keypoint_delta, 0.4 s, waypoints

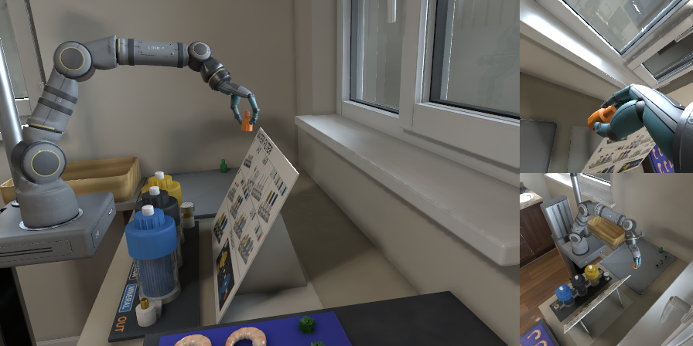R -47 175 1070, 10 99 -4, 90 -11 -42, 22, tips 12 24 103, 18 59 107, 4 58 105. Base. Camera 449, -2 29 96, 100 5 0

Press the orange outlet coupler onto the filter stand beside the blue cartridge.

R460470379511498493489502511t501511496i499495499m500488497
